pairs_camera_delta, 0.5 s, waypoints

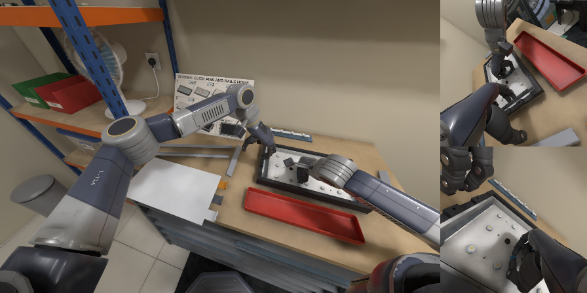R 319 123 598, 3 69 72, 32 -69 65, 1, tips 17 34 106, 19 57 109, 7 44 64, -10 41 58, -21 40 52. L 136 23 568, -12 59 80, -95 -30 8, 70, tips 14 -4 125, 23 -89 125, 6 -89 125, -10 -40 66, -22 -39 60. Base. Camera 512, 0 -73 -68

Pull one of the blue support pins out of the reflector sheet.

R: position x=+0 y=-2 z=-2 rotation rx=+0.2 ry=+0.1 rz=+0.0 grip=+3 thumb thumb_x=+0 thumb_y=-3 thumb_z=+0 index index_x=+0 index_y=+2 index_z=-1 middle middle_x=+0 middle_y=+0 middle_z=+1 ring ring_x=+0 ring_y=+0 ring_z=+0 little little_x=+0 little_y=+0 little_z=+0 | L: position x=+0 y=+0 z=-1 thumb thumb_x=+0 thumb_y=+0 thumb_z=+0 index index_x=+0 index_y=+0 index_z=+0 middle middle_x=+0 middle_y=+0 middle_z=+0 ring ring_x=+0 ring_y=+0 ring_z=+0 little little_x=+0 little_y=+0 little_z=+0 | base forward=+0 left=+0 turn_left=+0.0
